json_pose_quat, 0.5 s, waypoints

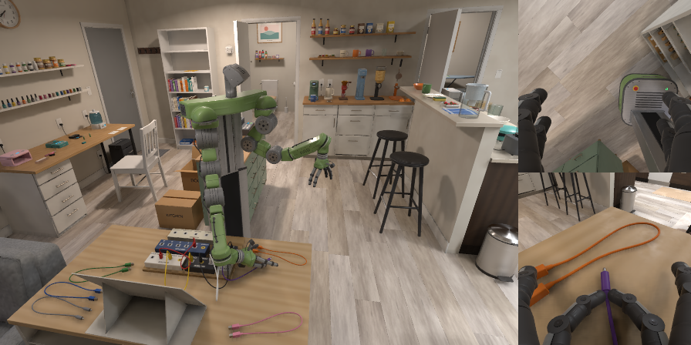R 524 -183 808, 8 86 -50, 100 -9 0, 126, tips 18 -84 142, 18 83 143, -18 11 148, -18 -6 146. L 363 385 980, 0 0 -100, 0 -100 0, 126, tips 18 74 147, 18 -74 147, -18 -74 147, -18 74 147. Base. Camera 1382 -831 1775, -73 54 -43, 61 79 -4
{"right": {"position": [0.524, -0.183, 0.808], "rotation": [0.337, -0.638, -0.586, -0.369], "gripper": 0.126, "thumb": [0.018, -0.084, 0.142], "index": [0.018, 0.083, 0.143], "middle": [-0.018, 0.011, 0.148], "ring": [-0.018, -0.006, 0.146]}, "left": {"position": [0.363, 0.385, 0.980], "rotation": [0.000, -1.000, 0.000, 0.001], "gripper": 0.126, "thumb": [0.018, 0.074, 0.147], "index": [0.018, -0.074, 0.147], "middle": [-0.018, -0.074, 0.147], "ring": [-0.018, 0.074, 0.147]}, "base": [0.000, 0.000, 0.000]}

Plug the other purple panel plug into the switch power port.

{"right": {"position": [0.522, -0.182, 0.805], "rotation": [0.339, -0.639, -0.585, -0.367], "thumb": [0.018, -0.083, 0.143], "index": [0.018, 0.082, 0.143], "middle": [-0.018, 0.000, 0.144], "ring": [-0.018, 0.011, 0.135]}}
